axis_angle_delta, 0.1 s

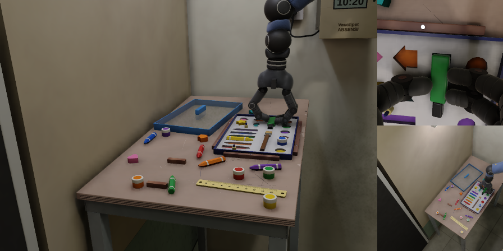R 579 -629 16, 5 0 -100, -100 1 -5, 17, tips 0 -21 158, 15 18 160, -15 18 160. Base. Camera 464 622 437, 29 -90 -32, -96 -29 -5

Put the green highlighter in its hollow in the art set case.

position: -0.1 0.0 -0.1; gripper: 2.2; thumb: 0.0 -0.3 0.0; index: 0.0 0.3 0.0; middle: 0.0 0.3 0.0
base: 0.0 0.0 0.0
